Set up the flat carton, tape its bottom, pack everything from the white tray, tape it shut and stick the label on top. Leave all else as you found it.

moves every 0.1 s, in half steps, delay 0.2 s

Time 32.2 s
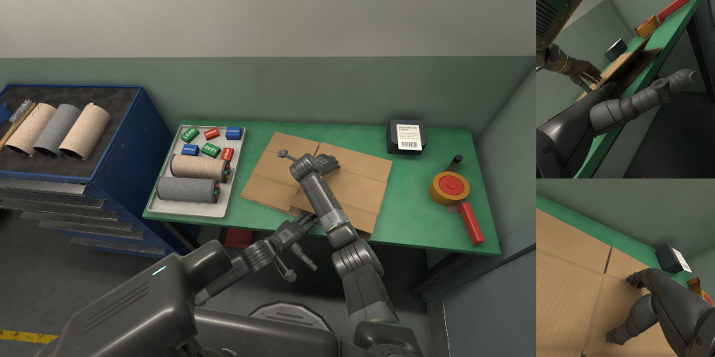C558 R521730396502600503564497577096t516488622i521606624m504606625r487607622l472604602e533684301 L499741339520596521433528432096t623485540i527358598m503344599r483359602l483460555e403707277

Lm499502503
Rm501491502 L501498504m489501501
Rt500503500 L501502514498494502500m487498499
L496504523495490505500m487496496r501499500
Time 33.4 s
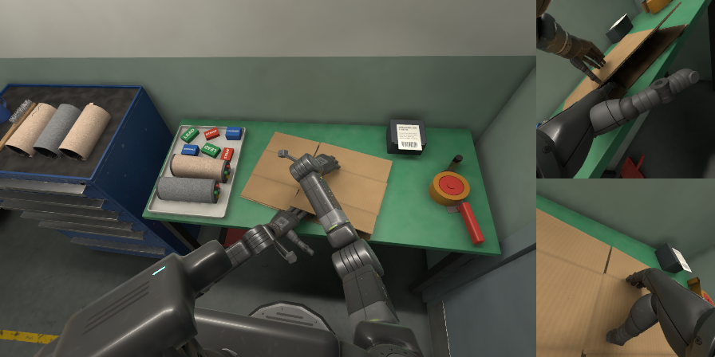C558 R521730396502600503564497577096t516489622i521606624m504607625r487607622l472604602e533684301 L493742348509599511438514423096t623485540i527358598m503343598r483359602l483460555e406706284

R500510492 Lm498500500r499504503
R504486491496502501500 Li500502503m492504506r499508508
R512448490495506505500 L498512502i499504505m491505508r498510510
R526420489494514511500t499498501 Li499506506m495505507r497507508
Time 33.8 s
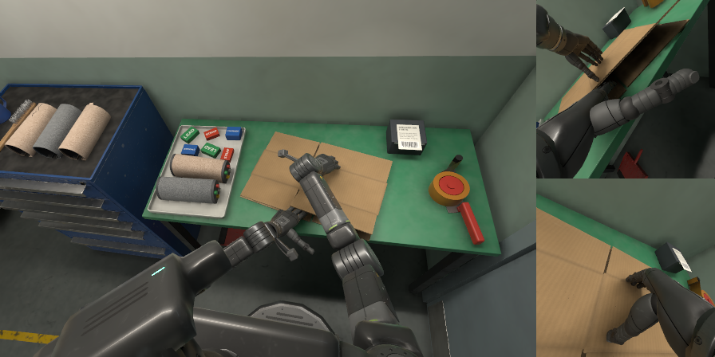C558 R521730395501600502564497577096t517490623i521606624m504606625r487607622l472604602e533684301 L493743347507599508438510422096t623485540i527356596m514340592r483355597l483460555e407705286

R547430479492524522500t500497500m500502500 L497510496491500508500i500502502m495506507
R565458469487534529500t500497500m500507499e536496499 L497510494488498510500i501500500m495505506r498506507
R573478466486538533500m500508499e538498497 L499506494482498514500i501501501m495505505r499507508
R573482466486540533500m500506499e540496496 L499504496479498516500i501501500m496506506r501509509
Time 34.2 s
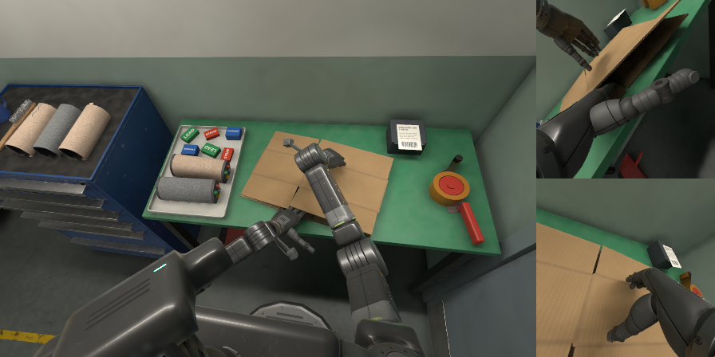C558 R526719392494600499571505570096t515489623i521606624m504598627r487607622l472604602e536683302 L493742348507599509437511423096t623485540i526358598m505345600r482357599l483460555e407705286

R573484466484540536500m500503499e550492495 L497502496475500519500i502499499m497505506r502510509
R573484466484540536500e562486494 L497504494473500519500i501499498m499507507r504503503
R575484465484538534500e570482493 L499504492471500520500i500500499m501508509r506502502
R574486463484538534500e567482487 L499504492472500522500i499501501m503507508r507503502
